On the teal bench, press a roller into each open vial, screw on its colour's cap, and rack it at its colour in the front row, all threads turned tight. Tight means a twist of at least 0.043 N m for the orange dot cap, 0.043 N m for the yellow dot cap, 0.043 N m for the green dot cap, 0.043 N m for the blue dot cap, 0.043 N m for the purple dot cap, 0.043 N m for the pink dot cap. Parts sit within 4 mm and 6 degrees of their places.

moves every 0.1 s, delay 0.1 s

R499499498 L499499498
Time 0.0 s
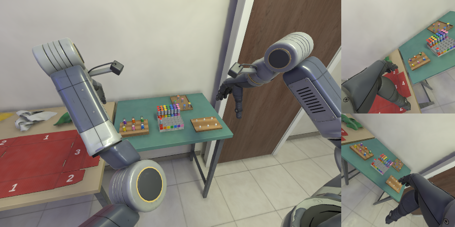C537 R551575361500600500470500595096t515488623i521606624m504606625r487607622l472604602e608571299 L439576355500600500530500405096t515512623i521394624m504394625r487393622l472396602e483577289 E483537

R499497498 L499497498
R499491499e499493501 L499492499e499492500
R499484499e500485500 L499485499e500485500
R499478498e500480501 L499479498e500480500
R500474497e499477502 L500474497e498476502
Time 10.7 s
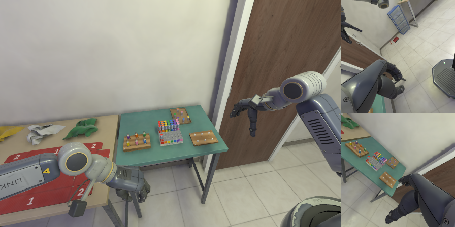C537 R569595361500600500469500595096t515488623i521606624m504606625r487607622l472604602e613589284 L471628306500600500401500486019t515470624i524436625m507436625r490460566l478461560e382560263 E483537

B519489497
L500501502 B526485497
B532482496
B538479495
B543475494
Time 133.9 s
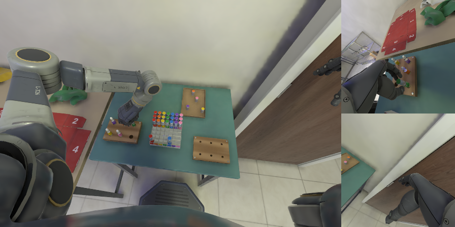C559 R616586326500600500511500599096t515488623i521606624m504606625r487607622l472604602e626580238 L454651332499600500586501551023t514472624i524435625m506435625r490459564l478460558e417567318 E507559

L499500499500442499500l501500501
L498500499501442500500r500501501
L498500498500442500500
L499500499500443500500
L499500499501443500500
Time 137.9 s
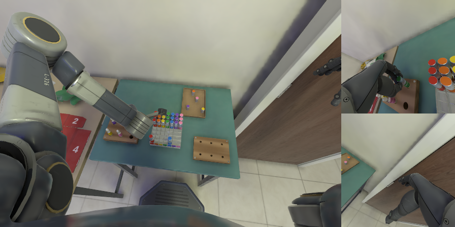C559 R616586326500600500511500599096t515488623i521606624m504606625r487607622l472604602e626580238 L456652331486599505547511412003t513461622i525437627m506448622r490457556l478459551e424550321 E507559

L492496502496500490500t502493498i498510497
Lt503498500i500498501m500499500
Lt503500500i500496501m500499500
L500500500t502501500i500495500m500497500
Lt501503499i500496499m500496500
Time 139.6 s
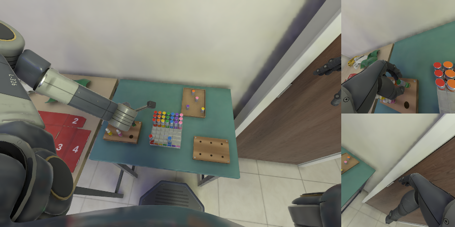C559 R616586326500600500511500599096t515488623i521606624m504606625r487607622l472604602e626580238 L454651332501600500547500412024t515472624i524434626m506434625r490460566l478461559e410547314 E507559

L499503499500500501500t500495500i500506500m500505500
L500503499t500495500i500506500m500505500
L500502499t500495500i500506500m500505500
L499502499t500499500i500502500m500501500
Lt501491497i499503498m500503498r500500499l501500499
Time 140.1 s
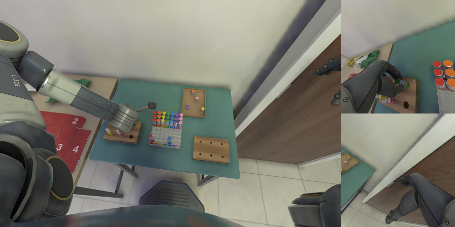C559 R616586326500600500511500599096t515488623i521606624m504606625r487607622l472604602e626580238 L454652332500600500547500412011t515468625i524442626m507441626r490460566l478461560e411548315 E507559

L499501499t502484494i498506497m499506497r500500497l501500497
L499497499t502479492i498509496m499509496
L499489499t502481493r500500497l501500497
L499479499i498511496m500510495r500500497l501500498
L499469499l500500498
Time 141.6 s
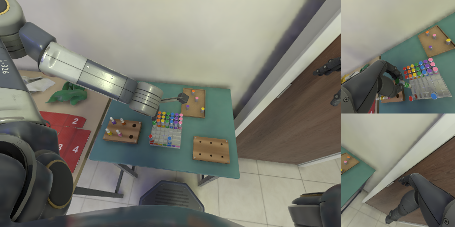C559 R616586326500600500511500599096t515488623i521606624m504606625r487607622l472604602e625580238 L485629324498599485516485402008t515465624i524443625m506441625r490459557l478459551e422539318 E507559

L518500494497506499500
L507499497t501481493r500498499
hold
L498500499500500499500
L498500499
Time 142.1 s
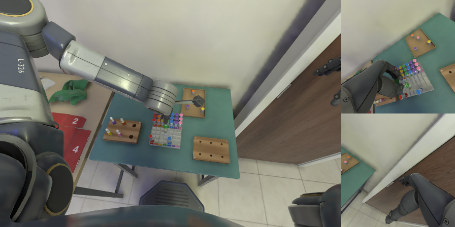C559 R616586326500600500511500599096t515488623i521606624m504606625r487607622l472604602e625580238 L495629321497598480507480402008t515465624i524443625m506441625r490457556l478458550e428540321 E507559

hold
hold
L498510498
L497521496
L496525491
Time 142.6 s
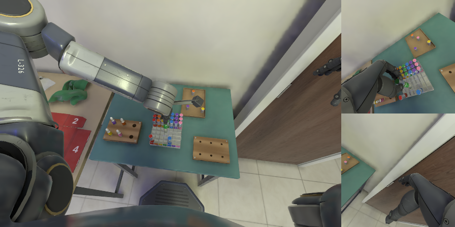C559 R616586326500600500511500599096t515488623i521606624m504606625r487607622l472604602e625580238 L494631321498598479506479402008t515465624i524443625m506441625r490457556l478458550e428541321 E507559

L496523488
L497517487
L498511488
L498507491
L498505494
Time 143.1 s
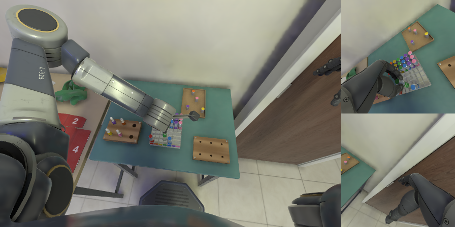C559 R616586326500600500511500599096t515488623i521606624m504606625r487607622l472604602e625580238 L493642316498598479506480402008t515465624i524443625m506441625r490457556l478458550e432549323 E507559

L498504497
L499504499
L499503500
L499502501
L499502499503500500500
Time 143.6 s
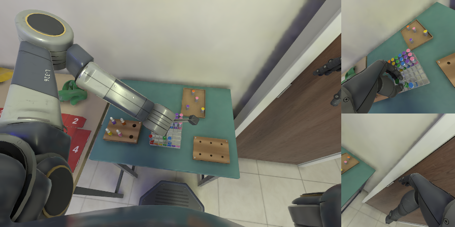C559 R616586326500600500511500599096t515488623i521606624m504606625r487607622l472604602e625580238 L493644314498598479506480402008t515465624i524443625m506441625r490457556l478458550e433551324 E507559

L498502496506500499500
L498503492509500499500
L498503490510500499500
L499502493507500499500
hold
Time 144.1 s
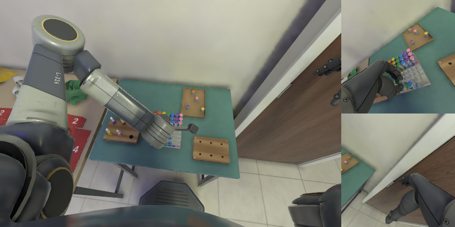C559 R616586326500600500511500599096t515488623i521606624m504606625r487607622l472604602e625580238 L493646313499600491506491401008t514465624i524443625m506441625r490457556l478458550e437554325 E507559

hold
hold
hold
hold
L498499499
hold
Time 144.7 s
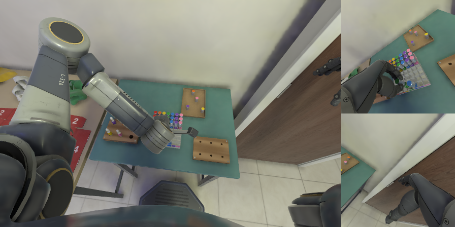C559 R616586326500600500511500599096t515488623i521606624m504606625r487607622l472604602e625580238 L493646312499600493506493400008t514465624i524443625m506441625r490457556l478458550e439555325 E507559

hold
hold
L499506496501500500500
L500512493502500500500
L500514492
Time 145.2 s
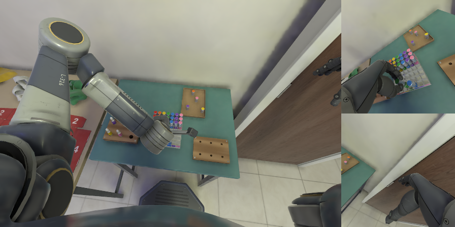C559 R616586326500600500511500599096t515488623i521606624m504606625r487607622l472604602e625580238 L493647312499600494506494400008t514465624i524443625m506441625r490457556l478458550e439556325 E507559

L500513493
L500510496
L499507498t501486496i499507498m499508497
Lt500495499i500502499m500503499
L499500498t500501500i500499500m500499500
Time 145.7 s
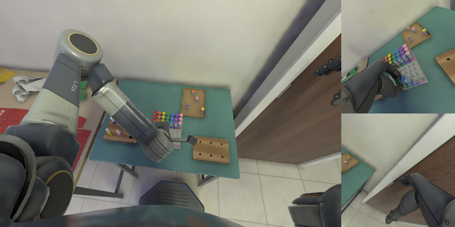C559 R616586326500600500511500599096t515488623i521606624m504606625r487607622l472604602e625580238 L493653310499600495506495400009t514465624i524443625m506441625r490457556l478458550e443562326 E507559

L499499499t500502500i500497500m501497500
L499499499t500503499i500497500m500496500e497501500
L499499499t500503500i500496500m500496500e496502500
Lt501504500i499494500m500495500r500502504l500502504
Lm500498500l500501503
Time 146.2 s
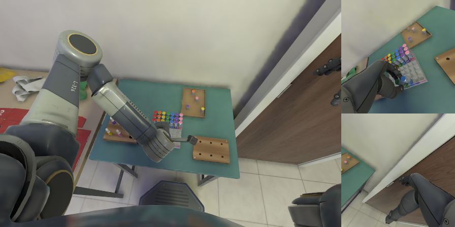C559 R616586326500600500511500599096t515488623i521606624m504606625r487607622l472604602e625580238 L493653309499600495506495400016t514469624i524439625m506437625r490457556l478458550e442562326 E507559

Li500497500r500502507l501502506
L499498499r500500504l501501503
L499491499r500500502l500500502
L499482500r500500502l500500502
L503476505500501499500
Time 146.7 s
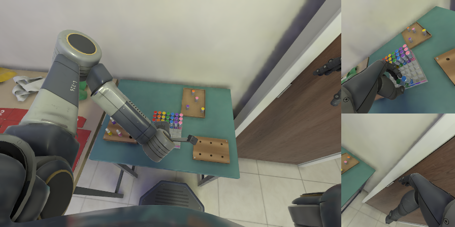C559 R616586326500600500511500599096t515488623i521606624m504606625r487607622l472604602e625580238 L493651309499600495506495400022t515472624i524435625m506435625r490459563l478460556e442561326 E507559

L508475513501503499500t500501500i500499500m500498500
L516483526501505500500r500500502l500500502
L524493538501507500500i500499500
L529499544501508499500
L530500545501508499500l501500501
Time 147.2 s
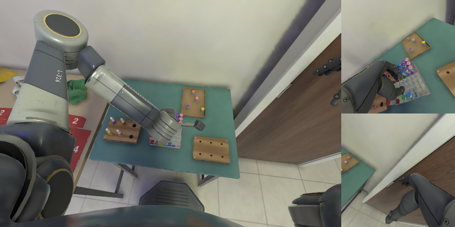C559 R616586326500600500511500599096t515488623i521606624m504606625r487607622l472604602e626580238 L501642321499600496499496400025t515473624i524434625m506433625r490459565l478461559e440551325 E507559

L529499545501508499500
L529499544501509499500
L529499544502509499500
L529500544502508499500
L528506544502508499500
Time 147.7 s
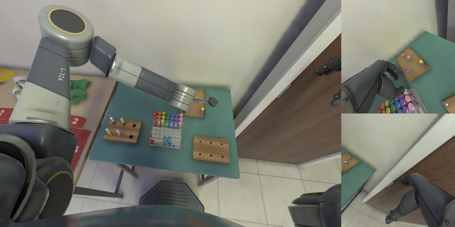C559 R616586326500600500511500599096t515488623i521606624m504606625r487607622l472604602e625580238 L515642343499600497485497401025t515473624i524434625m506433625r490459566l479461560e445550325 E507559

L527514542502508499500
L526524539501507499500
L523530536501507499500
L517529527501506500500
L511523517501503500500
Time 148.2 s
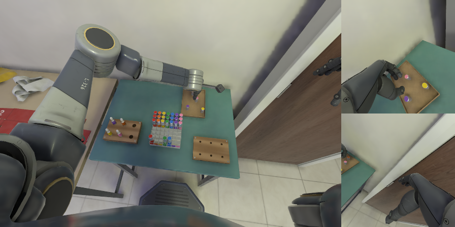C559 R616586326500600500511500599096t515488623i521606624m504606625r487607622l472604602e625580238 L532651369500600499469499405025t515473624i524433625m506433625r490459566l479461560e457560325 E507559

L505513508
L500504501501501499500
hold
L498499498501500500500
hold
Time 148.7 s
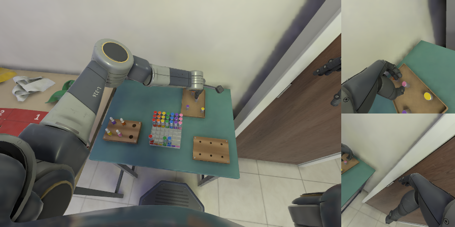C559 R616586326500600500511500599096t515488623i521606624m504606625r487607622l472604602e625580238 L535657374500600500466500406025t515473624i524433625m506433625r490459566l479461560e461566324 E507559

L499500499
L499501499
L499507499
L499513498
L499517498
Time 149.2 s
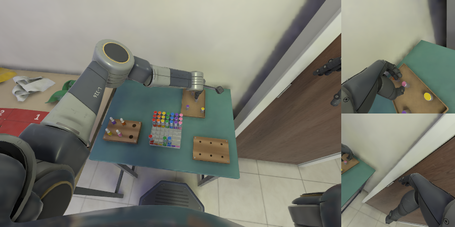C559 R616586326500600500511500599096t515488623i521606624m504606625r487607622l472604602e625580238 L535659374500600500466500406025t515473624i524433625m506433625r490459566l479461560e462567324 E507559

L499516499
L499511499
L499505499t500496500i500504500m500504500
L499502499t500495500i500505500
L499501499i500505500m500504500
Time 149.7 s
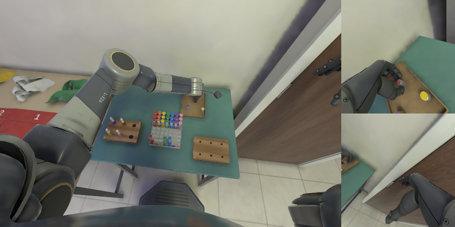C559 R616586326500600500511500599096t515488623i521606624m504606625r487607622l472604602e625580238 L535666374500600500466500406023t515472624i524434625m506433625r490459566l479461560e464572323 E507559

Lt500496500i500505500m500504500
Lt500496500i500505500m500504500
Lt500496500i500505500m500504500
Lt500501500i500501500m500505500
L499498498t501496499i499503499m500501500
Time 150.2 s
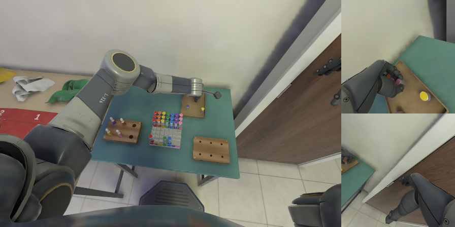C559 R616586326500600500511500599096t515488623i521606624m504606625r487607622l472604602e625580238 L535666374500600500466500406012t515467625i524441626m506439625r490459566l479461560e464572323 E507559

L499491498t501487496i498506498m500504498r500500498l500500498
L498482499500499500500t502480493i498509496m499506496r500500497
L495471498500494500500t501485495i499507497m500505497l501500497
L490463494499486500500i499508497m500506497r500500497
L481459489499471501500t502486495i498509497r500500497l501500497
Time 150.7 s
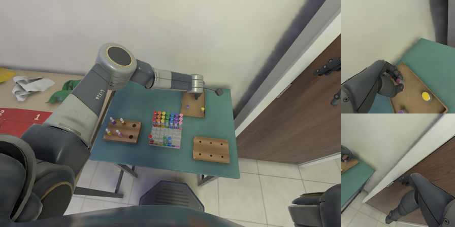C559 R616586326500600500511500599096t515488623i521606624m504606625r487607622l472604602e625580238 L535659373500600500470500405009t515465624i524442625m506441625r490459563l479461558e462567324 E507559

L473460484500457502500t502483495i498510497m499508497
L470466482500450502500t502481493i498511496m499509496r499500497l500500498
L469474481500448502500l500500498
L468485481500447502500r500499497l500500498
L468495481500447503500l500500498
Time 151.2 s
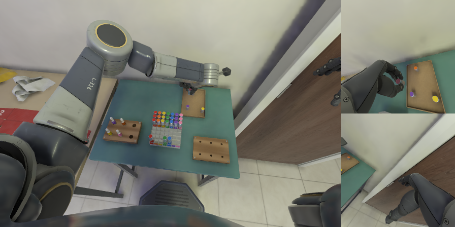C559 R616586326500600500511500599096t515488623i521606624m504606625r487607622l472604602e625580238 L521640366499600500544500410008t515465624i525442625m506441625r490460559l479460554e464556324 E507559

L468500481500447503500
L468501481501447503500r499499498l500499499
L467501481501447503500
L467501481501447503500
L467501481501447503500r500499499l500499499e490511502
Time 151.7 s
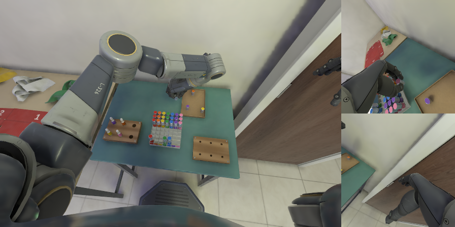C559 R616586326500600500511500599096t515488623i521606624m504606625r487607622l472604602e625580238 L505639356496600498599504487008t515464624i525442625m506441625r490458556l478460552e468561323 E507559

L467500481502447503500e483503504
L467500481503447503500
L468500481503447503500
L468501481502448503500
L467500481503448503500
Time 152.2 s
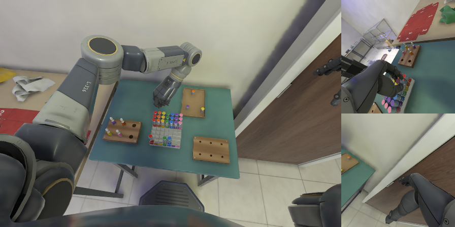C559 R616586326500600500511500599096t515488623i521606624m504606625r487607622l472604602e625580238 L488639347492600497565507576008t515464624i525442625m506441625r490457556l478459551e454565325 E507559

L467500481503448503500
L468500481504447503500
L468500481504447503500
L468499481504448503500
L468500481504448503500
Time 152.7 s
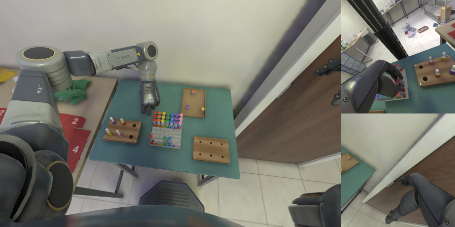C559 R616586326500600500511500599096t515488623i521606624m504606625r487607622l472604602e625580238 L471639337490599496473501596008t515464624i525442625m506441625r490457556l478459551e418567318 E507559

L469500481505448504500
L468500482505448504500e443496442
L468499482505448504500e450492436
L469499481506448504500e459486433
L470500481506450504500e469480435
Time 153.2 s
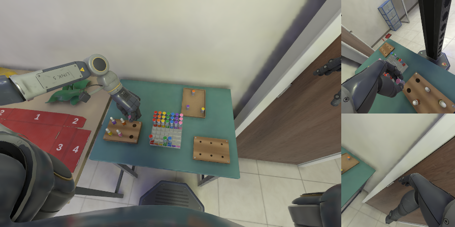C559 R616586326500600500511500599096t515488623i521606624m504606625r487607622l472604602e626580238 L454639327488599494405490531008t515464624i525442625m506441625r490457556l478459551e385565289 E507559

L473504483505454504500e480480445
L477507487505461503500
L487508492503477502500
L495508497501491501500
L499506499
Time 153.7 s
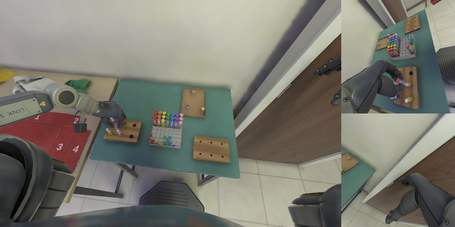C559 R616586326500600500511500599096t515488623i521606624m504606625r487607622l472604602e626580239 L442641320486599493410485460008t515464624i525442625m506441625r490457556l478459551e376555264 E507559

Lt503482493i497511496m500509496
hold
hold
hold
hold
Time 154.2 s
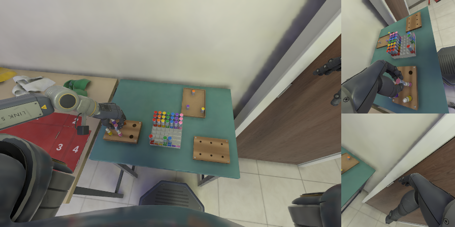C559 R616586326500600500511500599096t515488623i521606624m504606625r487607622l472604602e626580238 L441643319486599493411484456008t516464624i525442625m506441625r490457556l478459551e376555264 E507559

L499504500501495500500
L499509500501491500500
L500510499502489500500
L501509499502489501500e499508498
L501508499502489501500e498512496
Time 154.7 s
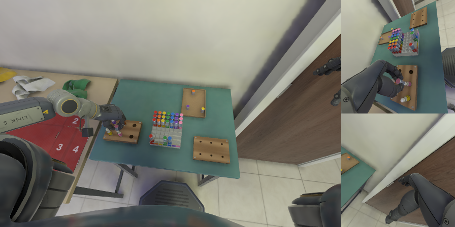C559 R616586326500600500511500599096t515488623i521606624m504606625r487607622l472604602e626580238 L441646320486599493417485447008t516464624i525442625m506441625r490457556l478459551e376555264 E507559

L500507499502490501500e499514493
L499504498501494500500e499511493
L498503498e499504496
L497502498501500498500t501482494i497512496
L497502498502500495500
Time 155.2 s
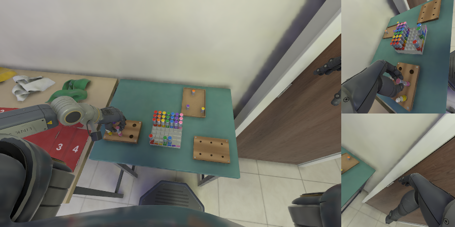C559 R616586326500600500511500599096t515488623i521606624m504606625r487607622l472604602e626580239 L441649319487599493425485435008t516464624i525442625m506441625r490457556l478459551e375561261 E507559

L497502497503500493500
L497502498504500493500
L497502499504500494500
L498503499503500495500
L499502498501500497500
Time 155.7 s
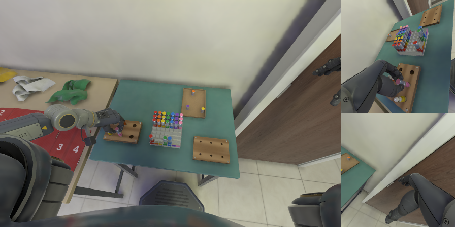C559 R616586326500600500511500599096t515488623i521606624m504606625r487607622l472604602e626580238 L440651319497600499424497435008t515465624i525443625m506441625r490457556l478459551e375563253 E507559

hold
hold
L499502500500500500500
hold
hold
